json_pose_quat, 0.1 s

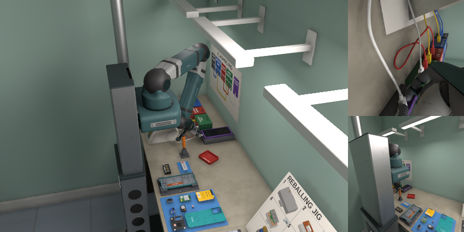R 329 193 30, 69 -13 -71, 7 99 -12, 2, tips 18 34 107, 19 57 107, 6 45 62. Base. Camera -164 -1259 1095, 19 83 -52, 97 -24 -3
{"arm": {"position": [0.329, 0.193, 0.030], "rotation": [0.374, 0.008, 0.925, -0.067], "gripper": 0.002, "thumb": [0.018, 0.034, 0.107], "index": [0.019, 0.057, 0.107], "middle": [0.006, 0.045, 0.062]}, "base": [0.000, 0.000, 0.000]}

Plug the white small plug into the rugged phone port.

{"arm": {"rotation": [0.373, 0.007, 0.925, -0.067], "gripper": 0.000, "thumb": [0.018, 0.033, 0.106], "index": [0.019, 0.058, 0.107]}}
